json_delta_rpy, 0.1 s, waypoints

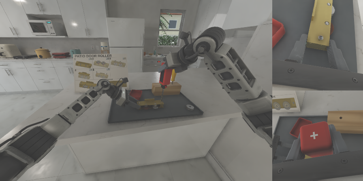R 556 -214 228, 80 19 -58, 23 -97 0, 42. L 546 -76 35, -1 -81 -58, -100 2 0, 40. Base. Camera 129 -12 348, 87 -12 -47, -14 -99 0

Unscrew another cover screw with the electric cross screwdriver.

{"right": {"position": {"x": 2.6, "y": 0.7, "z": -13.0}, "rotation": {"roll": -0.3, "pitch": 0.8, "yaw": 0.5}, "grip": 0.29}, "left": {"position": {"x": 0.9, "y": -0.2, "z": -0.2}, "rotation": {"roll": -0.5, "pitch": 0.2, "yaw": -0.6}, "grip": 0.27}, "base": {"forward": 0.4, "left": 0.1, "turn_left": 0.0}}
